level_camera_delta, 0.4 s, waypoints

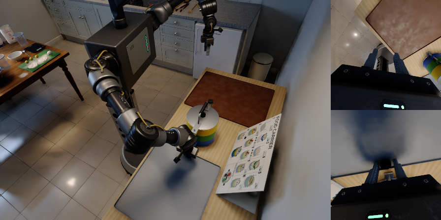R 63 992 527, 10 98 18, -88 0 48, 40. L 231 721 1160, 0 100 0, 10 0 -99, 45. Base. Camera 1013, -5 75 66, 100 7 0

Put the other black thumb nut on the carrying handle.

R500501500500500500460 L499500500500500500500 B500500501
